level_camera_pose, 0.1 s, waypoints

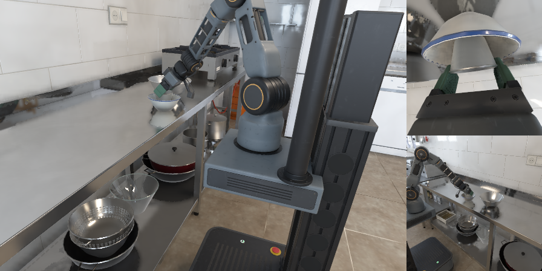R -158 273 1130, -64 73 22, -32 1 -95, 73. Camera 1031, 2 39 92, 100 -6 0
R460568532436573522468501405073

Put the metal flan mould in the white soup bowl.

R461574532436574522469502405085
